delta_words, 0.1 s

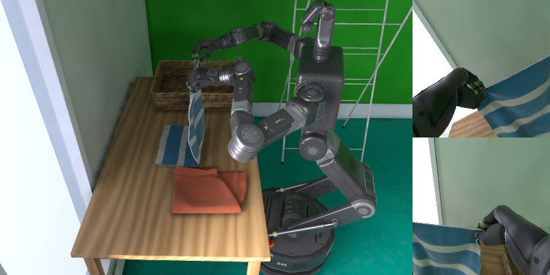R -44 703 1433, -51 67 -53, -85 -47 23, 0, tips 16 38 125, 22 50 126, 3 46 124, -13 47 122, -27 49 110. L -50 702 1204, -54 80 25, 82 57 -6, 0, tips 15 -47 121, 20 -62 126, 4 -58 126, -12 -52 122, -28 -54 109. Base. Camera 1080, 0 62 78, 100 0 0

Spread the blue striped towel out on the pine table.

R left 5 up 9 tipaway 0t504534483i497479490m502493496l500500500 L left 5 up 9 tipaway 0t505479489i500519493m501510495r500500500 B500500500
